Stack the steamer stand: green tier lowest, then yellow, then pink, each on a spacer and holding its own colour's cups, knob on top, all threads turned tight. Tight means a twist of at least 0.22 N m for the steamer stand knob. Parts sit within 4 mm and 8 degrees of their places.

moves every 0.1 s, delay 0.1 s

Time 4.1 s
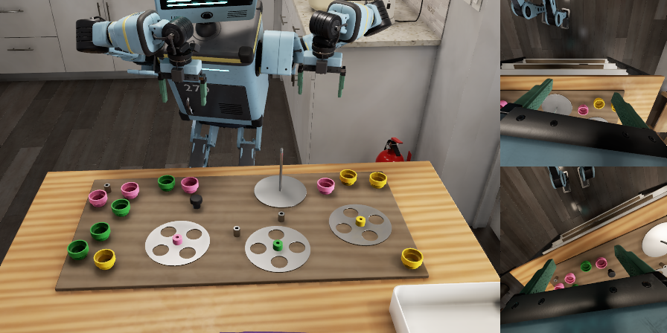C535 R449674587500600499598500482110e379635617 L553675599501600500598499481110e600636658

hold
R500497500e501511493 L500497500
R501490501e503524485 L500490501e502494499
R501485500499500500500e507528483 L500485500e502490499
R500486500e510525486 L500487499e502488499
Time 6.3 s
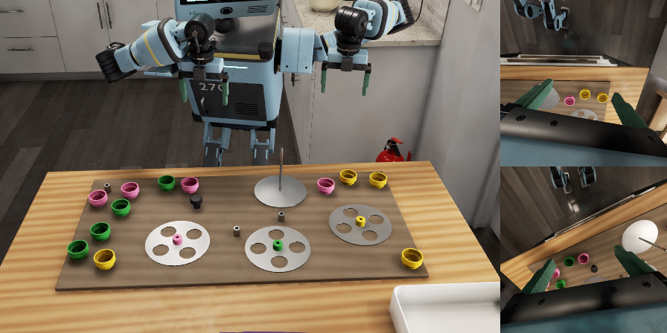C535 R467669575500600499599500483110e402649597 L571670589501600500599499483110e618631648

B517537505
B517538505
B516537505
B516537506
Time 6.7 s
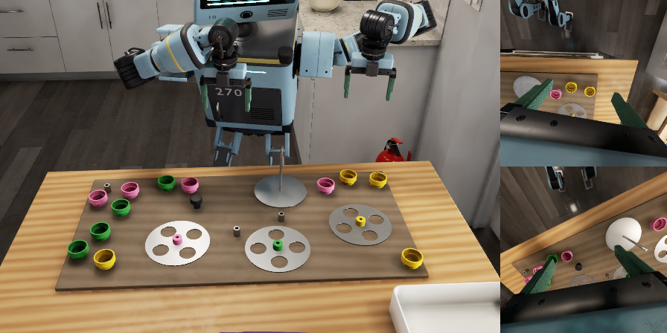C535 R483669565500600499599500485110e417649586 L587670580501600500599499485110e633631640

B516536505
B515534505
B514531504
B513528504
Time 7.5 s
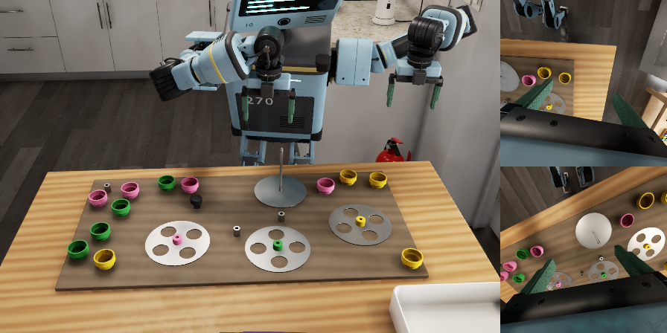C535 R511669549500600499599500488110e445649568 L615670567500600500599500487110e659631628

B504508502
B502504501
hold
hold
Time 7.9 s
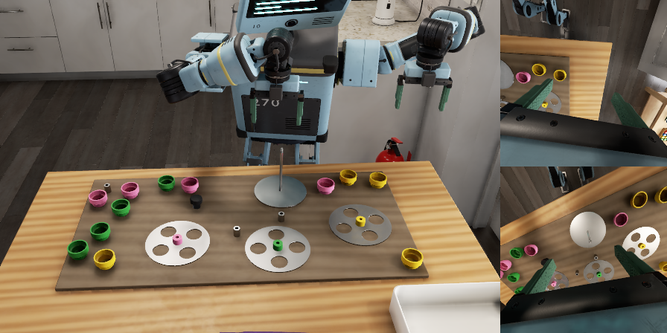C535 R516669546500600499599500488110e449649565 L619670565500600500599500488110e663631627

hold
hold
hold
L500500499
L500501497499500501500
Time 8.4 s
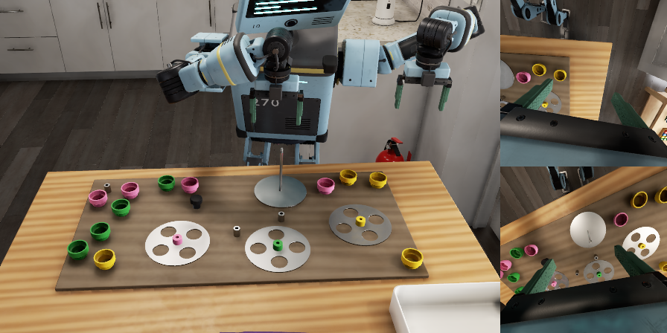C535 R516669546500600499599500488110e449649565 L619670565501600500599499488110e663631627

L500501494497500502500
L500502490495500503500
L500503486494499504500e503506500
L500503482492499505500e503507500
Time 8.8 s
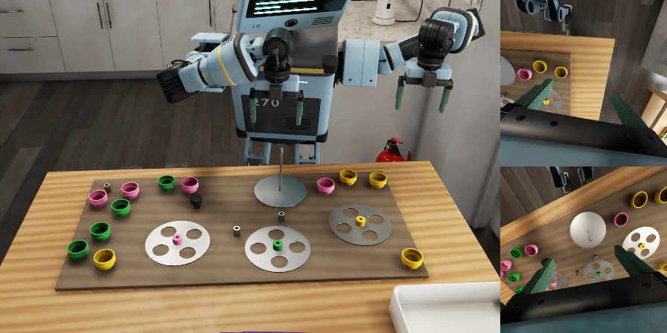C535 R516669546500600499599500488110e449649565 L619670563498600496599502488110e664633626

L500502479490499505500e504510500
L500502475489500506500e505513498
L500502470487500507500e506516497
L500501466485499508500e507519496
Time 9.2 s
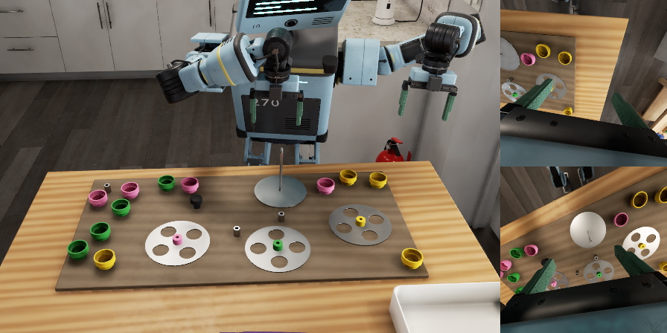C535 R516669546500600499599500488110e449649565 L619671554490598483599508488110e665637626

L500500464484499508500e507520496
L500498461482500508500e506521495
L499497459481501508500e506523493
L499494457479501508500
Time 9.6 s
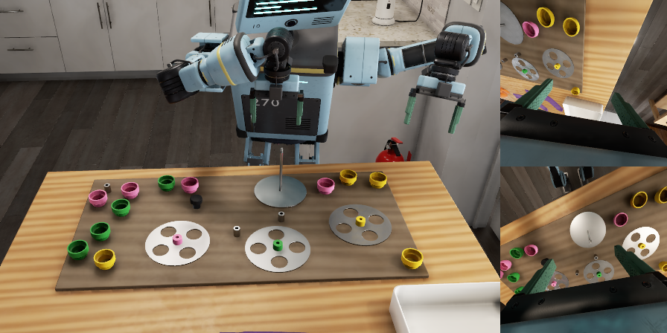C535 R516669546500600499599500488110e449649565 L619672538479589460598516486110e668645624

L498491455478501508500
L497489454477501508500
L495486454476501507500e502527485
L493483455475502506500e500528482
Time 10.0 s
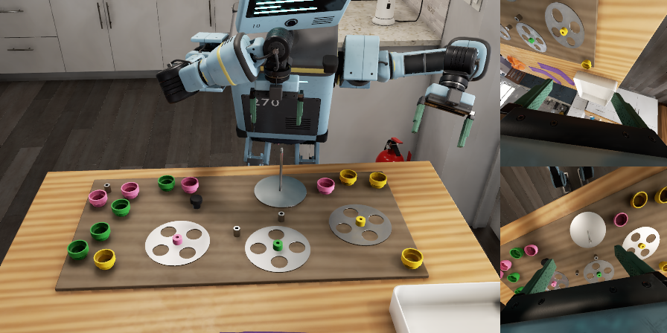C535 R516669546500600499599500488110e449649565 L618669519469569435595522478110e670656619

L489480457474503506500e498526481
L486477460472504505500e497524480
L482474463471505504500e495521477
L477472467471506504500e493520476
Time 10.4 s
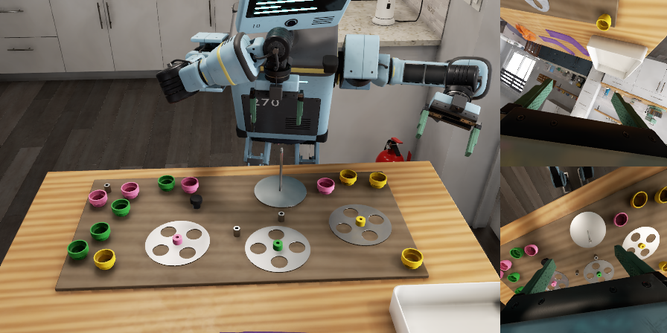C535 R516669546500600499599500488110e449648565 L614661500460537416592519465110e669668610

L471470473471507503500e491520474
L467468481470507501500e489516473
L472463495468505496500e492509482
L480460511466504491500e497502494
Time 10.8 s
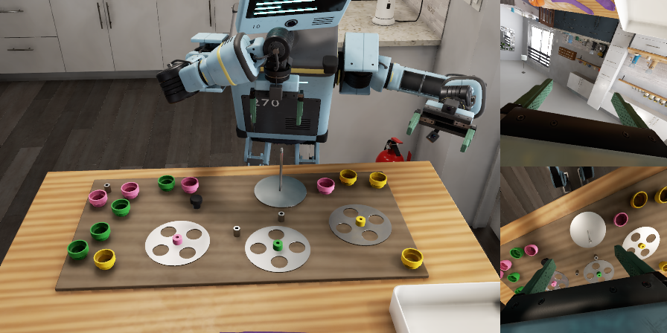C535 R516669546500600499599500488110e449649565 L602648488451498413587503451110e665676599

L483461523466504487500e500497500
L480467527467505485500
L478477514466504484500
L475486494465500483500
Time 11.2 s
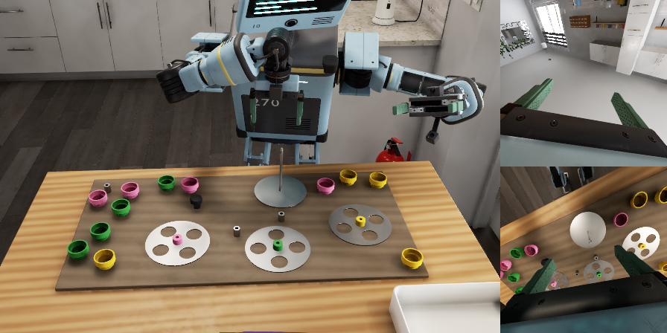C535 R516669546500600499599500488110e449649565 L593632496441467426580463453110e664676597

L469495482466498481500
L460501482466498479500
L452505487466499478500
L446510490466500477500
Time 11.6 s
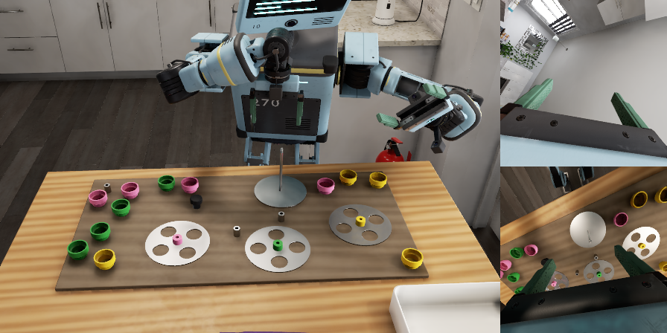C535 R516669546500600499599500488110e449649565 L579629491429453448563424483110e656679582

L442515493467501475500
L440520497468502475500
L440524500468503475500
L442528501469505474500
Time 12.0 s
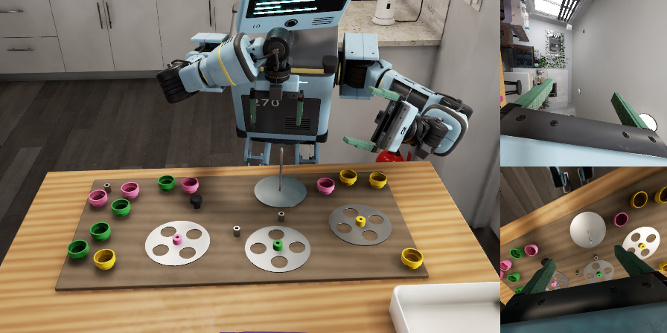C535 R516669546500600499599500488110e449649565 L555635488412462472531408526110e641678566

L446530502470506473500
L451532503471507474500
L457533503473508474500
L464533502475508474500
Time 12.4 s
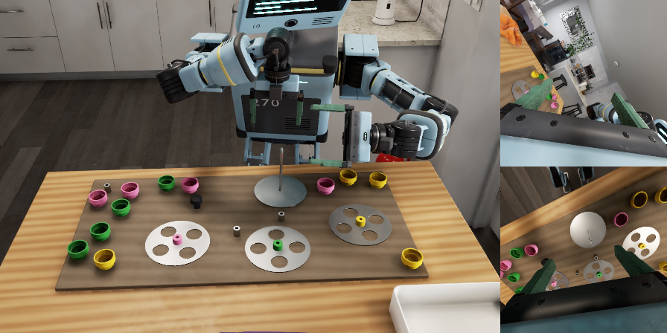C535 R516669546500600499599500488110e449649565 L531648488401492492501424564110e626672555

L471531500476508475500
L477530499478508476500
L482527498480508477500
L488524497482508479500
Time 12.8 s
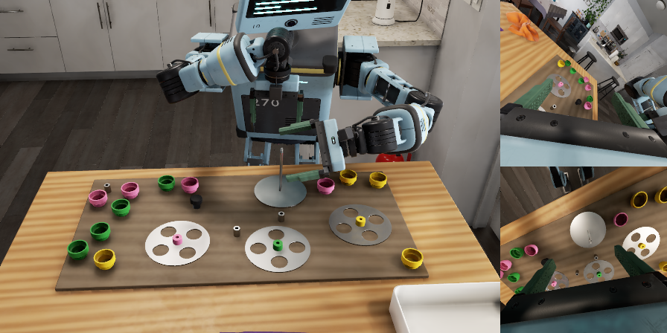C535 R516669546500600499599500488110e449649565 L517662489404528501488454588110e612663550

L492521496484508480500
L496517496486507482500
L498513496487506483500
L500511495489505485500
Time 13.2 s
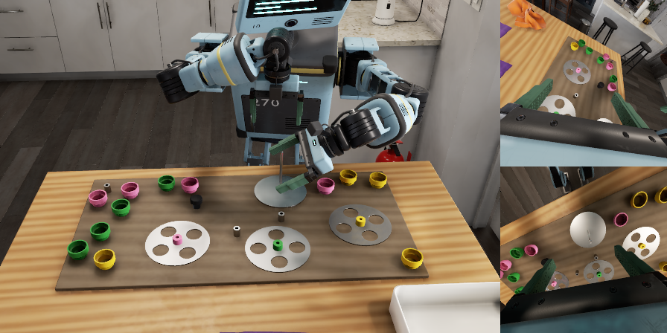C535 R516669546500600499599500488110e449649565 L513671487417556502489481598110e602656548

L501508495491504488500
L502506496493503490500
L502504497495502492500
L502502498497502495500
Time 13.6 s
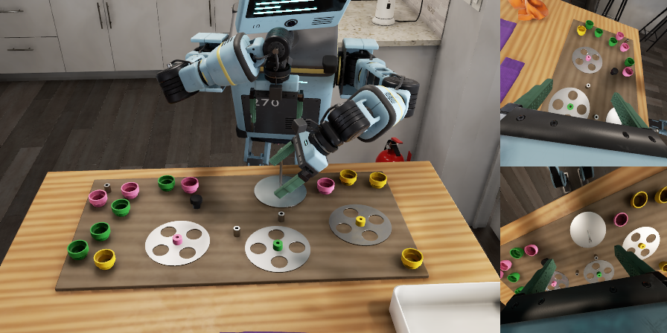C535 R516669546500600499599500488110e449649565 L514675485429571498494497600110e596651548

L501501499498501497500
hold
hold
hold
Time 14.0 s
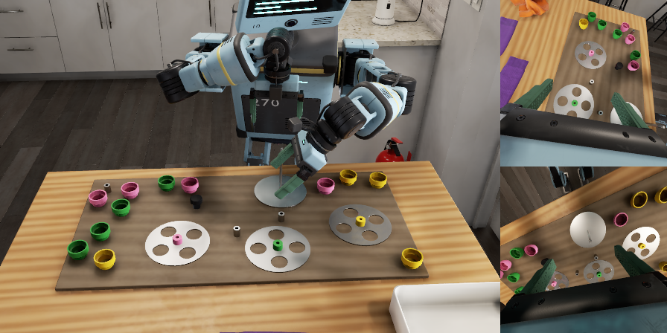C535 R516669546500600499599500488110e449649565 L514675485433574497495500600110e594650548

hold
R500500498499500499500
R499500495498501498500
R498501493497502498500
R498501490495502497500
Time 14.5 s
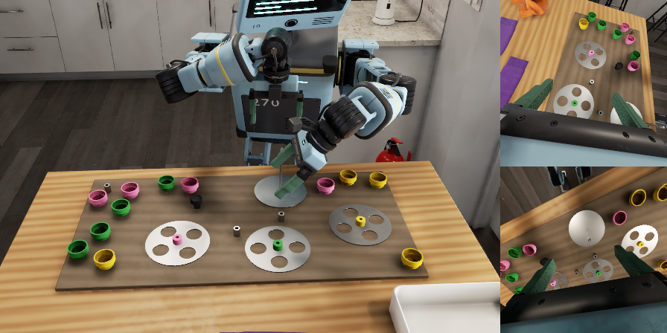C535 R515669545502600497599498487110e448649565 L514675485433574497495500600110e594650548

R498501486493502495500e487499503
R496500483492503494500e485497504
R495499481491504494500e484500504
R494499478489503493500e483502504
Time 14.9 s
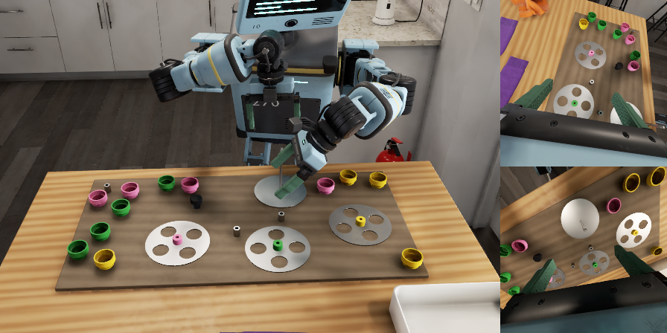C535 R514669539509599487598489484110e444649566 L514675485433574497495500600110e594650548

R492497474487503492500e478502506
R490496472486503492500e477502507
R488493471484503492500e476503508
R486490470482503491500e473504510
